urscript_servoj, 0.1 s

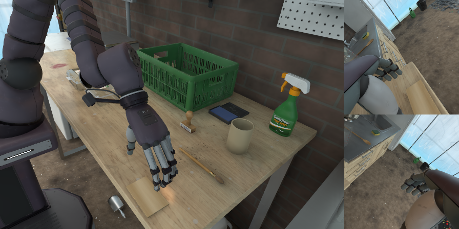R joints -53 19 7 79 -44 81 59, 483 82 461, 0 0 -100, 100 0 0, 114, tips 15 -24 137, 21 109 141, 4 109 141, -13 110 136, -28 111 118. L joints 23 4 8 133 -76 6 49, 532 340 96, 2 0 -100, -100 3 -2, 114, tips 15 24 137, 21 -109 141, 4 -109 140, -13 -110 136, -28 -111 118. Torso joints 516. Camera 858 134 494, -63 56 -54, 63 77 5
servoj([-0.9243, 0.3291, 0.1147, 1.3702, -0.7662, 1.4068, 1.0305]) # right
rq_move(0) # right
set_thumb([0.015, -0.024, 0.137]) # right
set_index([0.021, 0.109, 0.141]) # right
set_middle([0.004, 0.109, 0.141]) # right
set_ring([-0.013, 0.110, 0.136]) # right
set_little([-0.028, 0.111, 0.118]) # right
servoj([0.3996, 0.0712, 0.1374, 2.3225, -1.3181, 0.0962, 0.8610]) # left
rq_move(0) # left
set_thumb([0.015, 0.024, 0.137]) # left
set_index([0.021, -0.109, 0.141]) # left
set_middle([0.004, -0.109, 0.140]) # left
set_ring([-0.013, -0.110, 0.136]) # left
set_little([-0.028, -0.111, 0.118]) # left
set_torso([0.516])

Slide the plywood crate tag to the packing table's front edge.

servoj([-0.9245, 0.3298, 0.1149, 1.3685, -0.7661, 1.4080, 1.0299]) # right
servoj([0.5501, 0.1137, 0.2008, 2.3210, -1.8238, 0.0431, 1.2877]) # left
set_middle([0.004, -0.109, 0.141]) # left
